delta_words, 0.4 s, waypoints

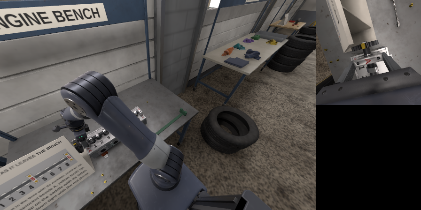R -451 617 268, -19 97 -16, -64 0 77, 75. Base. Head -40 48. Camera 778, 0 74 67, 100 0 0

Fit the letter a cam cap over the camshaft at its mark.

R down 10 close 10 B500500500 E501500
